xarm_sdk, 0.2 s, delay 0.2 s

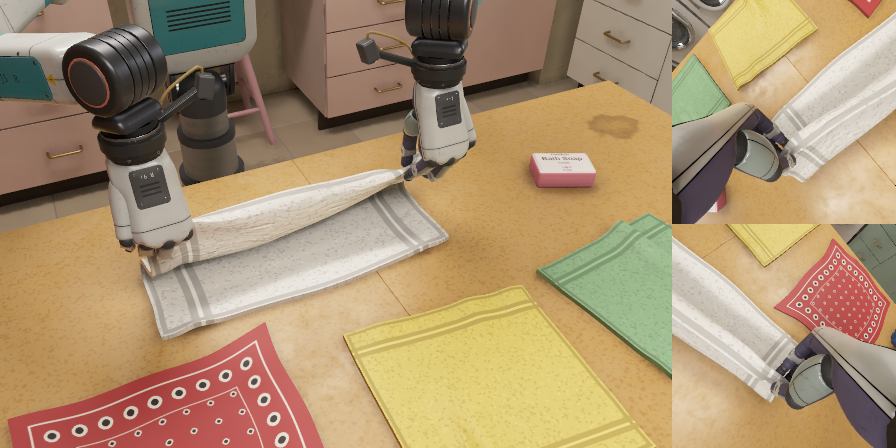R 593 -189 83, -53 -2 -85, 85 3 -53, 1, tips 14 35 123, 21 52 120, 3 51 124, -13 49 120, -28 50 106. L 584 144 82, -54 -1 -84, -84 -2 54, 2, tips 15 -40 123, 21 -59 122, 3 -54 124, -12 -51 120, -28 -53 107. Camera 1211 -256 568, -71 33 -62, 42 91 -1
right.set_servo_cartesian([593.1, -189.3, 82.8, -147.8, 0.0, 91.7])
right.set_gripper_position(11)
right.move_thumb(14.1, 35.2, 123.3)
right.move_index(20.6, 51.5, 120.0)
right.move_middle(3.1, 51.3, 123.7)
right.move_ring(-13.1, 48.8, 120.3)
right.move_little(-28.2, 50.0, 106.2)
left.set_servo_cartesian([583.9, 144.1, 82.2, 147.5, -0.2, -88.8])
left.set_gripper_position(16)
left.move_thumb(14.7, -39.7, 122.9)
left.move_index(21.0, -58.7, 122.0)
left.move_middle(3.1, -54.2, 123.6)
left.move_ring(-12.0, -50.8, 119.9)
left.move_little(-27.8, -52.9, 106.5)

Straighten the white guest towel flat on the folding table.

right.set_servo_cartesian([623.4, -187.1, 47.2, -138.8, 0.0, 91.3])
right.set_gripper_position(0)
right.move_thumb(17.6, 62.4, 111.2)
right.move_index(20.0, 40.4, 115.1)
right.move_middle(4.3, 43.7, 120.2)
right.move_ring(-12.7, 48.0, 119.6)
right.move_little(-28.1, 50.0, 106.2)
left.set_servo_cartesian([615.4, 146.4, 46.2, 138.9, 0.1, -88.6])
left.set_gripper_position(0)
left.move_thumb(17.8, -63.9, 111.6)
left.move_index(20.6, -49.7, 119.4)
left.move_middle(4.8, -45.7, 120.0)
left.move_little(-27.7, -52.9, 106.6)
